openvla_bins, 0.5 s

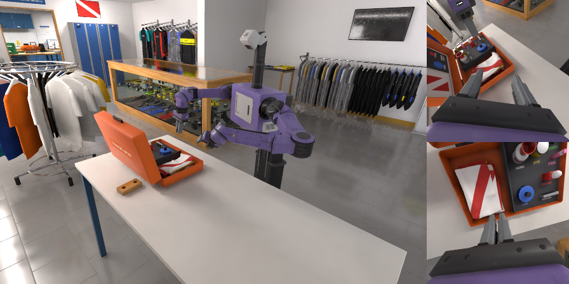R -205 -67 1430, -17 88 45, -66 -44 61, 9. L -43 5 1245, -38 20 90, 88 37 29, 63. Base. Camera 776, 2 -91 -41

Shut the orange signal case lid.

131 108 167 123 131 116 0 88 131 87 176 112 102 204 128 128 128
